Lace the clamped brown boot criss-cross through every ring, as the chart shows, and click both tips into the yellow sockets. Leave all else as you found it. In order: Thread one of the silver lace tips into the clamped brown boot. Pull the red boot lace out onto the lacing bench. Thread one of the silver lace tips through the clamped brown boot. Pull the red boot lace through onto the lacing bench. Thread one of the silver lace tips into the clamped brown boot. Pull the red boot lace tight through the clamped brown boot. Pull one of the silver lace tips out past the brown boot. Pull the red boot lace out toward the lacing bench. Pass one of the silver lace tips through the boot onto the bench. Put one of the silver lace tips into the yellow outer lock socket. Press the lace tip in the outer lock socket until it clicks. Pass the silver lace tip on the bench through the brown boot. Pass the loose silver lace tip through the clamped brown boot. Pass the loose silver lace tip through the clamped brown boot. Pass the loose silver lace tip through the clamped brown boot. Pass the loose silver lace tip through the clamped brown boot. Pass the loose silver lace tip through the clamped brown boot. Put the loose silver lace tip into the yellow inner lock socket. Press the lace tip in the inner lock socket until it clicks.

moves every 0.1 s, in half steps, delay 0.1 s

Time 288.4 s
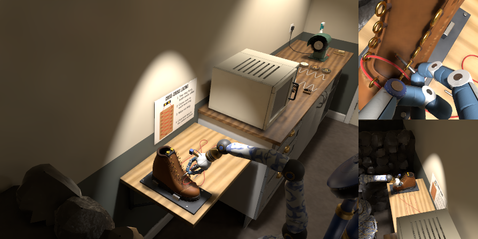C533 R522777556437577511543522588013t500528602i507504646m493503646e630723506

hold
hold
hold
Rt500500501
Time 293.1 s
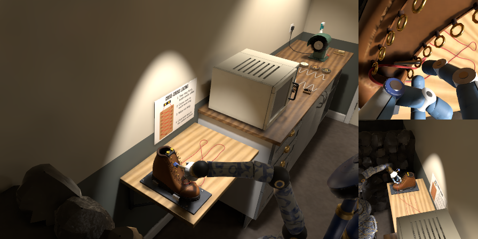C533 R521774548482573566570463561021t500528601i512507647m488507647e613728499

R487514497489496488500
R491514504t500500499
R494510508t500500498
R496508507
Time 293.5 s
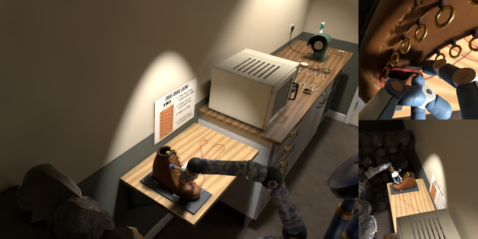C533 R519777547487579559565462565021t500528602i512507647m488507647e607731501

R499506506
R499506504t500500501
Rm500501500
Rt500500502m500502500
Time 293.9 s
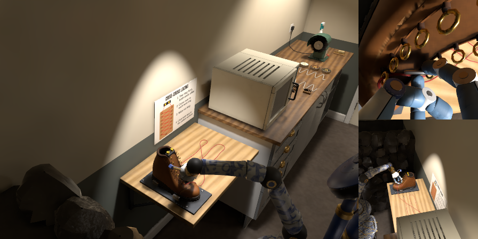C533 R518779548487579559565462565021t500528601i512507647m488506647e606731502

Ri499500499m500503500
Rm500504500
Ri494497499m502502500
Rt500500499i495497500m510497500
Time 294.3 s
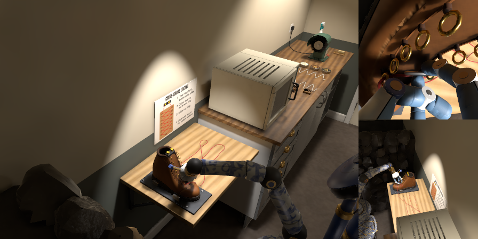C533 R518779548487579560566462565020t500528603i511507646m488506646e606731502

Rt500500498m510498500
Ri496498500m510498499
Ri494498499m511497497
Ri492498498m512496496
